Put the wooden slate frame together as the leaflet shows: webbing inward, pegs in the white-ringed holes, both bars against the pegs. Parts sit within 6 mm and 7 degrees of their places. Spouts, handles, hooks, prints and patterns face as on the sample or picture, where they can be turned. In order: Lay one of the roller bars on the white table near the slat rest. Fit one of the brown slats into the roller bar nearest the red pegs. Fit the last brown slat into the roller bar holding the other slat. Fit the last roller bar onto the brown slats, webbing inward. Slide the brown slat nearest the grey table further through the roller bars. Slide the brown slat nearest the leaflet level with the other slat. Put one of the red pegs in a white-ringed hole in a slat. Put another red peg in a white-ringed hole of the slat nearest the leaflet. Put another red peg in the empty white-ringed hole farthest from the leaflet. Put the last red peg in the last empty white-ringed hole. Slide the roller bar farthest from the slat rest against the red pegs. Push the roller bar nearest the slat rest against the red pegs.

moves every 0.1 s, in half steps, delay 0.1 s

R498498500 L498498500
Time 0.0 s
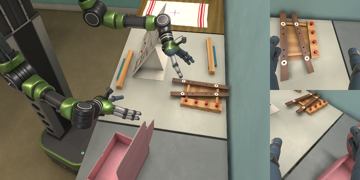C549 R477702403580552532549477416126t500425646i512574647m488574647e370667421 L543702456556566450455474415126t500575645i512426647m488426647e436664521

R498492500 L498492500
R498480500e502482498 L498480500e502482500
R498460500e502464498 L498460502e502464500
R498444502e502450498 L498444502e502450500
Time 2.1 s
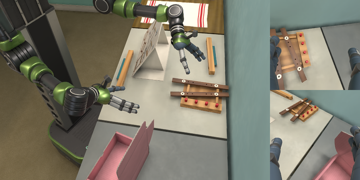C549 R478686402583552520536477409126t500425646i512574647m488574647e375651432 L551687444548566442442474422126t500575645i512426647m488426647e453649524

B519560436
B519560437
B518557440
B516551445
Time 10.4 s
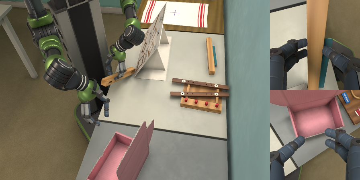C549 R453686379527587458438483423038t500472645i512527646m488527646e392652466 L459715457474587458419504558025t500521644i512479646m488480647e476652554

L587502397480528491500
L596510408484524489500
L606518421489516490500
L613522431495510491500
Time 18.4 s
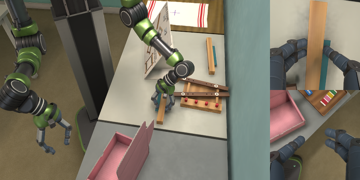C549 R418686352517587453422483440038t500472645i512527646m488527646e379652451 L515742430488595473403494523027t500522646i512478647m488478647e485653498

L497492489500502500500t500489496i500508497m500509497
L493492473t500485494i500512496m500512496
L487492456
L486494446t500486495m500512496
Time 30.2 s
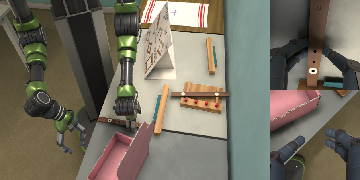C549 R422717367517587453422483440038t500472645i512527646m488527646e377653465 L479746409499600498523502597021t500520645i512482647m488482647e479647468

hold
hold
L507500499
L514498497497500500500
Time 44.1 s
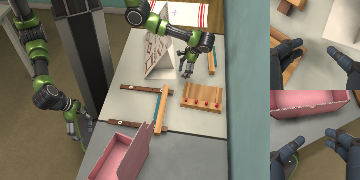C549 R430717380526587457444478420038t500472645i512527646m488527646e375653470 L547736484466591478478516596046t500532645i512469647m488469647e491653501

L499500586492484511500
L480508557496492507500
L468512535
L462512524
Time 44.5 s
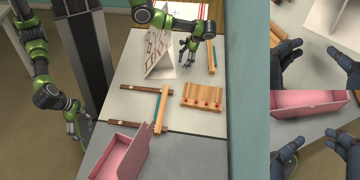C549 R430717380526587457444477420038t500472645i512527646m488527646e375653470 L548736501462586467466520592046t500532645i512469647m488469647e494652504

L463506514
L467502507
L469500503
L469500503
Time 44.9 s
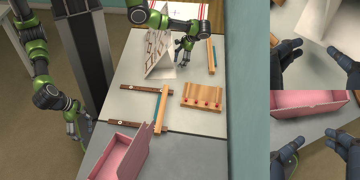C549 R430717380526587457444477420038t500472645i512527646m488527646e375653470 L542738503462586467466520592046t500532645i512469647m488469647e490653504

L469500503
L467500501
L467498501
L466498503
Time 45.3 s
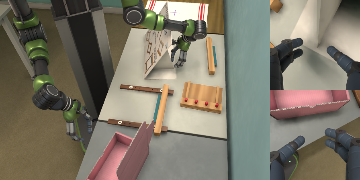C549 R430717380526587457444477420038t500472645i512527646m488527646e375653470 L537738503462587467466520592046t500532645i512469647m488469647e485653504

L467498504
L470500501
L476500501
L484500501
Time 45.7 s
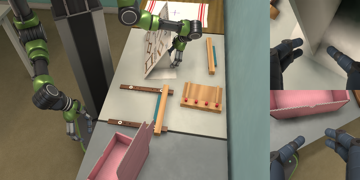C549 R430717380526587457444477420038t500472645i512527646m488527646e375653470 L531738504462587467466520592046t500532645i512469647m488469647e478653503

hold
hold
hold
L510500501499492499500
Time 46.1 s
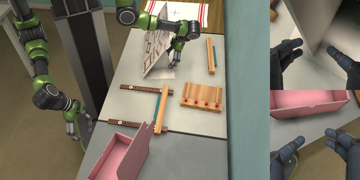C549 R430717380526587457444478420038t500472645i512527646m488527646e375653470 L530738504462587467466520592046t500532645i512469647m488469647e478653503

L524500499499486499500
L542500497497476497500
L555502496497470497500
L559502491496466496500
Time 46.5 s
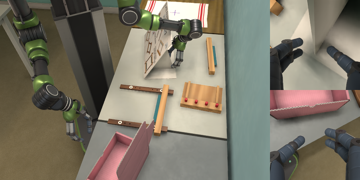C549 R430717380526587457444478420038t500472645i512527646m488527646e375653470 L536738503467587462455521587046t500532645i512469647m488469647e483653504

L554502486497466497500
L534500475497470497500
L514498463497474497500
L494498463497480497500
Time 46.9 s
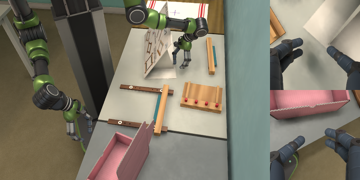C549 R430717380526587457444477420038t500472645i512527646m488527646e375653470 L544738499476586455440523577046t500532645i512469647m488469647e488653504

L484498473
L476500484499494499500
L472500494
L470500499
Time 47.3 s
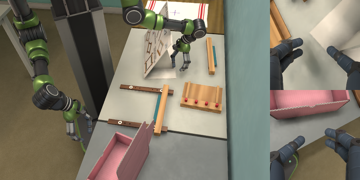C549 R430717380526587457444477420038t500472645i512527646m488527646e375653470 L541738495480586454437524573046t500532645i512469647m488469647e485653504

L470498501
L469498503
L467498504
L469500503t500501500
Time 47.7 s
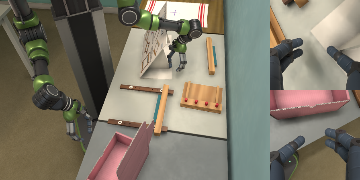C549 R430717380526587457444477420038t500472645i512527646m488527646e375653470 L536738495480586453436525573046t500532645i512469647m488469647e480653503

L469500503
L475500503
L482500501
L490500501
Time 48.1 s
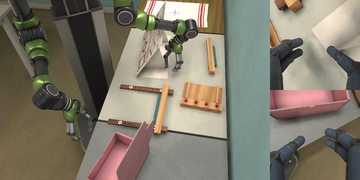C549 R430717380526587457444477420038t500472645i512527646m488527646e375653470 L531738495480586453436525573046t500532645i512469647m488469647e474653503

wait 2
L499498501
hold
L500498503
L510498507503496500500
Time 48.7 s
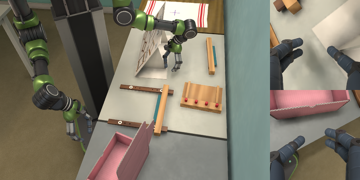C549 R430717380526587457444477420038t500472645i512527646m488527646e375653470 L531738495480586453436525573046t500532645i512469647m488469647e474653503

L525496514507490499500
L551494525514480494500
L574492537521472493500
L591490545523466491500
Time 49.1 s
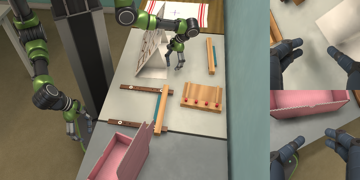C549 R430717380526587457444478420038t500472645i512527646m488527646e375653470 L536738498484589457431522569046t500532645i512469647m488469647e476653503

L598488549524462490500
L599488548523462489500
L599488548524460487500
L599488548521460487500
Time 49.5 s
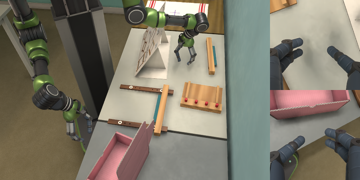C549 R430717380526587457444477420038t500472645i512527646m488527646e375653470 L556736507500595469417517553046t500532645i512469647m488469647e489653505

L599488548520460486500
L600488549517460483500
L599488551517460480500
L598488549516460479500
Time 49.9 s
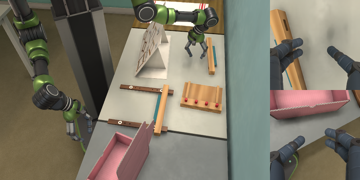C549 R430717380526587457444477420038t500472645i512527646m488527646e375653470 L574735516515597482408520534046t500532645i512469647m488469647e501651507

L595488547514462480500
L581490541511466483500
L564492532508474486500
L540494523504482490500
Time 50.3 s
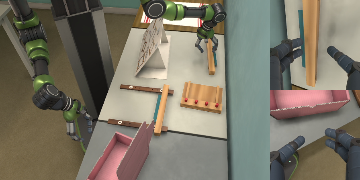C549 R430717380526587457444477420038t500472645i512527646m488527646e375653470 L589733523527596494405528516046t500532645i512469647m488469647e510649509

L521496513501490493500
L508496506
hold
hold
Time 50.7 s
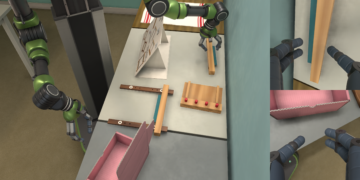C549 R430717380526587457444477420038t500472645i512527646m488527646e375653470 L593733525530595496406531512046t500532645i512469647m488469647e511648510

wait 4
L496498501
hold
hold
L497498500
hold
hold
L497508500
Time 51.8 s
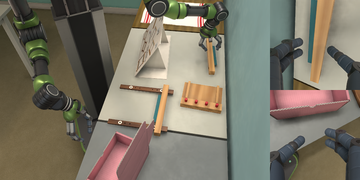C549 R430717380526587457444477420038t500472645i512527646m488527646e375653470 L592733525530595495406531512046t500532645i512469647m488469647e511648509

L497518500501500499500
L497532500
L497540500
L497540500
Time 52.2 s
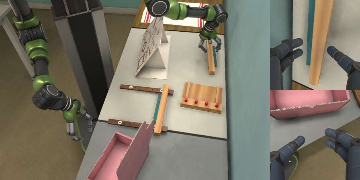C549 R430717380526587457444477420038t500472645i512527646m488527646e375653470 L592738524531595496406531513046t500532645i512469647m488469647e513648510

L496536501t500496500i500504500m500505500
L497524500t500495500i500505500m500506500
L499514501t500495500i500505500m500506500
L499506501t500495500i500505500m500506500
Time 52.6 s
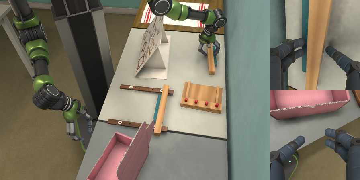C549 R430717380526587457444477420038t500472645i512527646m488527646e375653470 L592743524531595496406531513037t500528645i512473647m488474647e515647510

Lt500495500i500505500m500506500
Lt500495500i500505500m500506500
Lt500501500i500505500m500506500
Lt500501500i500505500m500501499
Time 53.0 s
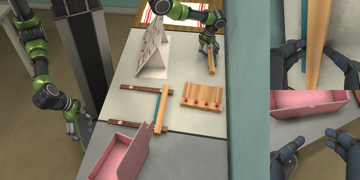C549 R430717380526587457444477420038t500472645i512527646m488527646e375653470 L593743524531595496406531513030t500526646i512479647m488479648e516646510

L497496500t500494498i500503499m500505498
L496486501t500486496i500506498m500508497
L492472497t500482494i500510496m500512496
L472464475501496496500t500484495m500512496
L446464446504494493500i500511496m500513496
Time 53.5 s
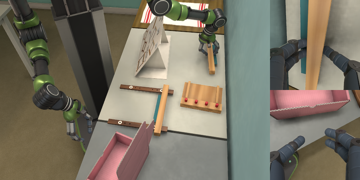C549 R430717380526587457444477420038t500472645i512527646m488527646e375653470 L592741524531595496406531512026t500522645i512480647m488480647e514647510

L422466422506496489500
R496500501 L412464410507500487500
L407466407508506489500
L407468407510510490500
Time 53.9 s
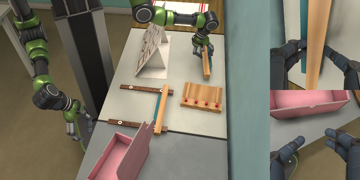C549 R430717380526587457444477420038t500472645i512527646m488527646e375653470 L578734509537593501408537513025t500522645i512480646m488480647e490653504

L405472408510514493500
L405474408508516494500
L404476410506518500500
L402478411506518503500
